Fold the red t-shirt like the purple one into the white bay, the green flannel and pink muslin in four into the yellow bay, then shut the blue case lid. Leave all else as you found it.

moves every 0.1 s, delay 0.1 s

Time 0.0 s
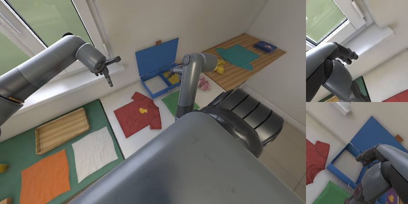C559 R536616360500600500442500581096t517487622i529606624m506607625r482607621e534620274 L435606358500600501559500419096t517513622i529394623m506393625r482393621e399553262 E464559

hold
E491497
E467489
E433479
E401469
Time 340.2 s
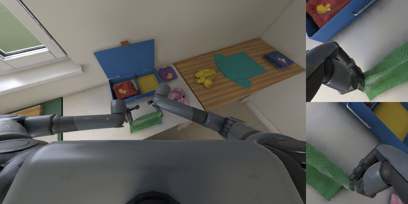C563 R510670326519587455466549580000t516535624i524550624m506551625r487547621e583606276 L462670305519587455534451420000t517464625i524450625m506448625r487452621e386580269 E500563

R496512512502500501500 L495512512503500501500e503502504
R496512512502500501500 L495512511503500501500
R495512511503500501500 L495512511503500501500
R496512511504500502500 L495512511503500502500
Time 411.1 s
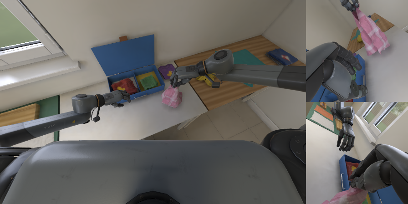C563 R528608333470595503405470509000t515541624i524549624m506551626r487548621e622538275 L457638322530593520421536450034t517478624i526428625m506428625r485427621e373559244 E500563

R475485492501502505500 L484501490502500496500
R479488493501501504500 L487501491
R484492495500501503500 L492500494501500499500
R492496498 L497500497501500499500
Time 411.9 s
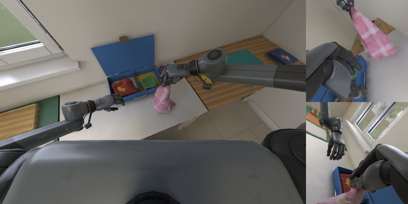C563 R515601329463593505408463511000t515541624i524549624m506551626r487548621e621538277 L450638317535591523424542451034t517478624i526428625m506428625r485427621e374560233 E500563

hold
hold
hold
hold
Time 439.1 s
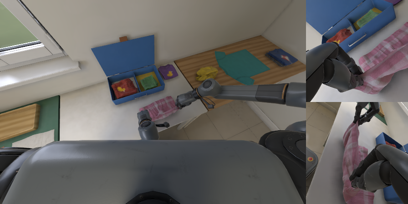C563 R546652321499600500400500495000t514542624i524548624m506554627r487548621e620550280 L492653300504600502539500408000t515460624i524448625m506451624r487453621e420615233 E500563

hold
R500500505499500499500 L498500502498500500500
R498501509497500498500 L496501506496500499500
R496502514496500498500 L495502511494500499500
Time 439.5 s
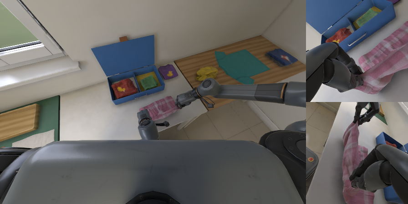C563 R546652323500600499400500495000t514542624i524548624m506554627r487548621e619550281 L491653301505600500539498408000t515460624i524448625m506451624r487453621e420615234 E500563

R494503517495499497500 L494502514492500499500e501502511
R494504518494499497500 L493503514491500499500
R494504519494500497500 L493504514491501499500
R495504518495500497500 L493504514492501499500
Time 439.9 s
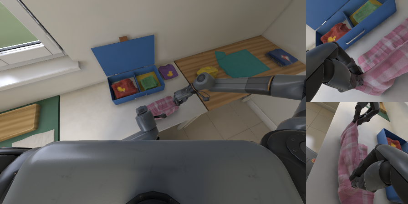C563 R543653328503599490400503494000t514542624i524548624m506554627r487548621e615552288 L489654306506599489538487409000t515460624i524448625m506451624r487453621e421616237 E500563

R495505517496500498500 L493505514493500499500
R495507516497500498500 L493506514494500498500
R495508516497500498500 L493508514494500498500
R495509516497500498500 L492509514495500498500
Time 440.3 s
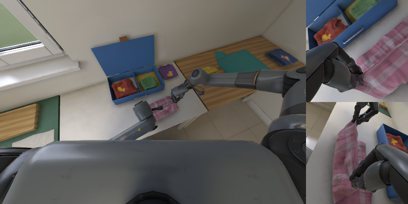C563 R540656335506598483400505494000t514542624i524548624m506554627r487548621e608556295 L487656312509597479537477410000t515459624i524448625m506451624r487453621e423616241 E500563

R496511516497500498500 L492510514495500497500
R496512515498500498500 L493511513494500497500
R496512514498500498500 L494511512494500498500
R497512513498500498500 L494511511
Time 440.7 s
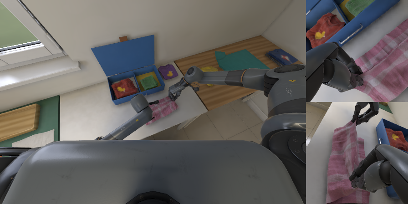C563 R538660341508597479400507494000t514542624i524548624m506554627r487548621e601561300 L484661318512595470536468413000t515459624i524448625m506451624r487453621e424617245 E500563

R497512513 L494511511
R497513512 L494512510
R497514511500499499500 L494513509
R498514511 L494514509
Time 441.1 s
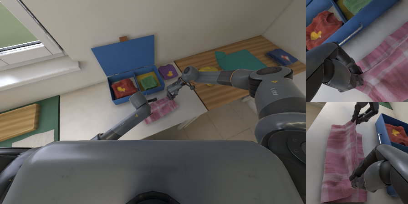C563 R535666346509597477400508494000t514542624i524548624m506554627r487548621e594566304 L482666323513594469536466413000t515459624i524448625m506451624r487453621e424616248 E500563

R498514510500500499500 L495514509
R499513508 L496512506e497498505
R500510506 L496509504
hold
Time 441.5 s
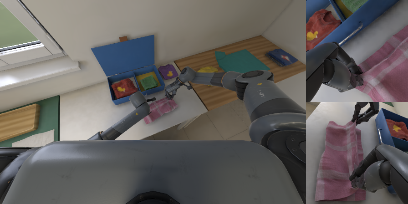C563 R534671350509597476401508494000t514542624i524548624m506554627r487548621e588572305 L481671326513594469536466413000t515459624i524448625m506451624r487453621e424616250 E500563

hold
L499500499
hold
R502500501
R503496496 L499500499
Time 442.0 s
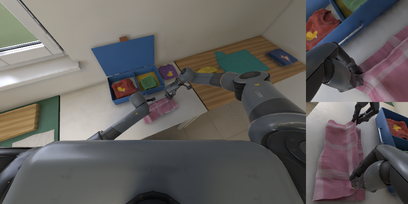C563 R534672350509597476401508494000t514542624i524548624m506554627r487548621e586573306 L481672326513594469536466413000t515459624i524448625m506451624r487453621e424616251 E500563

R504492490501500500500 L499498498
R506488485502500500500 L500497497
R506485481503500500500 L500496497
R505486482 L500497497
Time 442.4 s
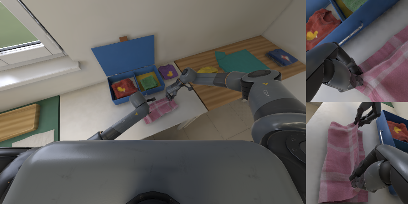C563 R535669346509597477400508494000t514542624i524548624m506554627r487548621e592569304 L481671326513594469536466413000t515459624i524448625m506451624r487453621e424616250 E500563

R504488484502499501500 L500498498
R503491487502499501500 L500499499
R503494490502500501500 L501499499
R502496493502500501500 L501499499
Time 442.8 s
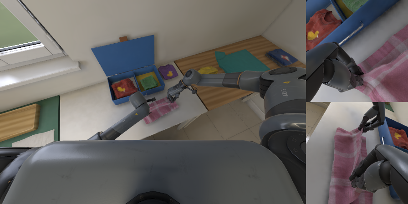C563 R537664339508598481400507494000t514542624i524548624m506554627r487548621e601563300 L481670325513594469536466413000t515459624i524448625m506451624r487453621e424616250 E500563

R502497495
R501500498
R500502502 L499501500
R499507506499500500500 L499503501
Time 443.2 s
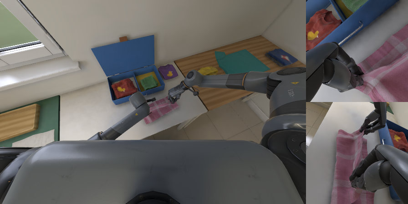C563 R537663337507598483400506494000t514542624i524548624m506554627r487548621e603562299 L481670325513594469536466413000t515459624i524448625m506451624r487453621e424616250 E500563

R499511510498500499500 L499505502
R498513512498500499500 L499506502
R498514513498500499500 L499507502
R499513512498500499500 L498507502
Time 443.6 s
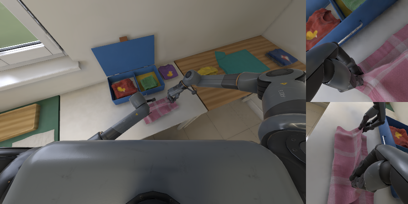C563 R537667341508598481400507494000t514542624i524548624m506554627r487548621e599566301 L481672326513594469536466413000t515459624i524448625m506451624r487453621e424616250 E500563

R499512510498500499500 L498506502
R499512509 L498505502
R500512509499500499500 L498505502
R500510508 L498505502
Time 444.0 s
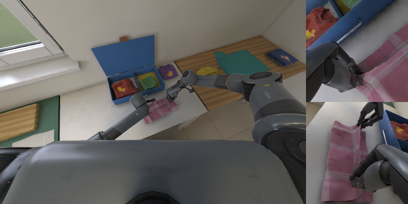C563 R536673345509597477401507493000t514542624i524548624m506554627r487548621e592572303 L481675327513594469536466413000t515459624i524448625m506451624r487453621e424616250 E500563

R500507506500501499500 L498504501
R501504503
R502502501500500499500
hold
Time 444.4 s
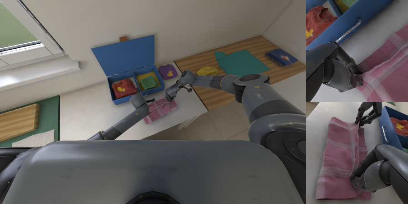C563 R535676348509597476400508494000t514542624i524548624m506554627r487548621e588575304 L481676327513594469536466413000t515459624i524448625m506451624r487453621e425616251 E500563

hold
Rm500485492 L498500501t506468484i498521490m500509495r500499500
R503500501t506521490i499494497m500492494r500506501 L498499502t504479490i499512495m500502497r499494500
Rt504499498i501509501m500508499r499514501 L498499502t502500497i501494500m500489500r499483502
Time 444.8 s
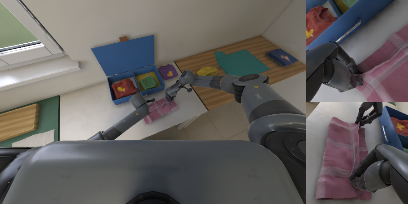C563 R535676348509597476401508493000t514542624i524548624m506554627r487548621e587575304 L480676327513594469536466413000t515459624i524448625m506451624r487452621e425616251 E500563

R503500501t503484500i502519501m500513498r498517500 L498499502t501516500i502484500m500482501r498482501
R503500501t503479501i502519501m500512499r498517500 L498499502t501519500i502483500m500484500r498483499
R501499501t502480500i502517499m500510498r499510499 L499498502t500518501i502484499m500487500r499490499
Rt501491500i501507499m500505499r499506500 Lt500508500i501494499m500494500r500495499
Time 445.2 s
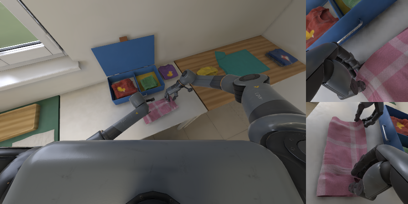C563 R536676348510597476401508494022t517528624i525566625m506567626r486566621e587575304 L480676328513594469536466413023t517473623i525433625m506434624r486433622e424616251 E500563

R500498500t500498500m500502499 L499499501t500502500
Rt500501500 L499499502i500501500
R501499501
L500499502
